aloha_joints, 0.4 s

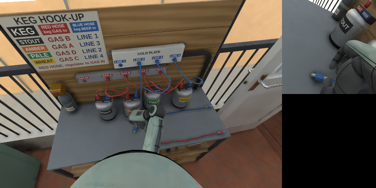R joints 18 5 98 36 -93 -70, 521 -10 53, -1 1 -100, 53 85 0, 14, tips 22 33 129, 23 80 130, 8 53 89, -14 49 80. Torso joints 649. Base. Camera 106 -6 903, 63 -5 -78, -9 -100 0
[0.310, 0.090, 1.711, 0.625, -1.622, -1.226, 0.12, 0.022, 0.033, 0.129, 0.023, 0.080, 0.130, 0.008, 0.053, 0.089, -0.014, 0.049, 0.080, 0.649, 0.000, 0.000, 0.000]

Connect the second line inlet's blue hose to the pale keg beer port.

[0.302, 0.071, 1.620, 0.623, -1.523, -1.296, 0.12, 0.022, 0.033, 0.129, 0.023, 0.080, 0.130, 0.008, 0.053, 0.089, -0.014, 0.048, 0.080, 0.649, 0.000, 0.000, 0.000]
